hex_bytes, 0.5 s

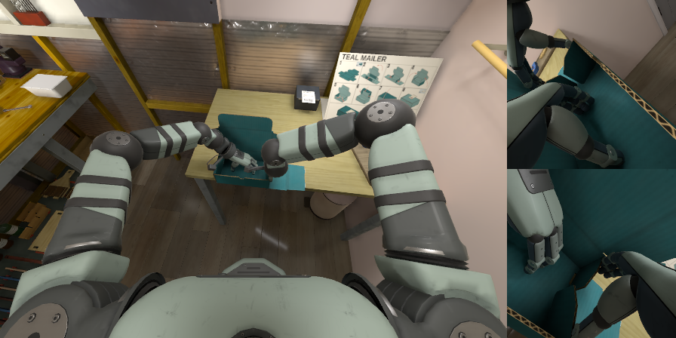R 69 610 386, -1 100 1, 21 -1 98, 81, tips 6 -11 101, 13 98 98, 2 93 103, -10 94 100. L -41 650 398, 2 100 1, -99 2 11, 72, tips 13 6 104, 18 -80 105, 4 -76 104, -10 -81 102. Base. Head 0 58. Camera 1524, 0 85 53, 100 0 0

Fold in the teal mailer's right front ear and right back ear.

7FF7FB80380C7FE7FC26F8038968227FE7968308077A28248017DC81780180480080080080026F800800800800800800800800800800800800800800800800800
